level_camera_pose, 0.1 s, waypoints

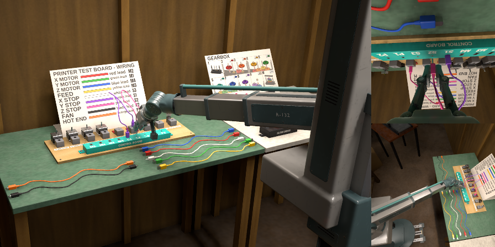R -165 804 1798, -37 71 59, -86 -2 -51, 11. Base. Camera 1691, 2 40 92, 100 -4 0
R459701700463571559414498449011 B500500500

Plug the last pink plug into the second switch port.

R458701701463571559414498449000
